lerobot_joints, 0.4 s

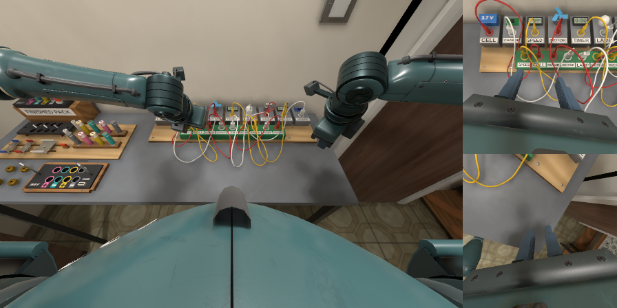R joints 108 56 -108 126 79 -90 25, 410 -256 145, 24 -24 -94, 66 -67 34, 20. L joints 105 37 -111 121 56 -72 79, 491 122 138, 59 1 -81, -18 -97 -14, 60. Torso joints 373. Base. Head 0 52. Camera 104 0 474, 62 0 -79, 0 -100 0
{"right_j1.pos": 108.2, "right_j2.pos": 55.7, "right_j3.pos": -108.0, "right_j4.pos": 126.2, "right_j5.pos": 78.6, "right_j6.pos": -90.1, "right_j7.pos": 25.1, "right_grip.pos": 18, "left_j1.pos": 104.6, "left_j2.pos": 37.3, "left_j3.pos": -110.8, "left_j4.pos": 120.7, "left_j5.pos": 56.2, "left_j6.pos": -72.1, "left_j7.pos": 79.1, "left_grip.pos": 54, "t1.pos": 373.5, "forward.pos": 0.0, "left.pos": 0.0, "turn_left.pos": 0.0, "pan.pos": 0.1, "tilt.pos": 51.9}

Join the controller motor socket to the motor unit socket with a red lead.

{"right_j1.pos": 108.1, "right_j2.pos": 55.7, "right_j3.pos": -108.1, "right_j4.pos": 126.2, "right_j5.pos": 78.5, "right_j6.pos": -90.1, "right_j7.pos": 25.2, "right_grip.pos": 18, "left_j1.pos": 113.7, "left_j2.pos": 47.9, "left_j3.pos": -115.4, "left_j4.pos": 124.0, "left_j5.pos": 75.6, "left_j6.pos": -76.2, "left_j7.pos": 43.8, "left_grip.pos": 54, "t1.pos": 373.9, "forward.pos": -0.1, "left.pos": 0.0, "turn_left.pos": 0.0, "pan.pos": 0.1, "tilt.pos": 51.9}
